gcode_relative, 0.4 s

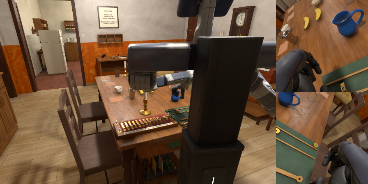R 497 -473 932, 0 0 -100, 99 14 0, 13, tips 17 27 106, 18 67 108, 7 43 74, -10 40 66, -22 39 59. L 540 -114 891, -1 0 -100, -91 -41 1, 14, tips 18 -26 107, 17 -67 108, 7 -44 74, -10 -40 66, -21 -39 59. Base. Camera -535 271 1375, 93 -6 -36, -7 -100 -1

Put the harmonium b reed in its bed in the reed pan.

T1 G91 G1 X0.0 Y0.0 Z0.0 A0.0 B0.0 C0.0 S13.1
T2 G91 G1 X-0.1 Y0.2 Z-58.7 A0.0 B0.0 C0.0 S13.8
